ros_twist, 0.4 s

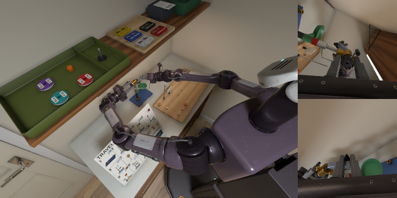R 735 162 217, 64 68 -35, 29 -64 -71, 12. L 690 269 233, 41 -91 -1, 31 13 94, 31. Base. Camera 15 390 988, 55 -20 -81, -41 -91 -5

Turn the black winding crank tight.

right_twist: {linear: {x: 0.000, y: 0.000, z: 0.000}, angular: {x: 0.00, y: 0.00, z: 0.00}}
right_gripper: {position: 0.000}
left_twist: {linear: {x: -0.001, y: -0.002, z: 0.000}, angular: {x: 0.00, y: -0.02, z: 0.00}}
left_gripper: {position: 0.000}
cmd_vel: {linear: {x: 0.000, y: 0.000}, angular: {z: 0.000}}
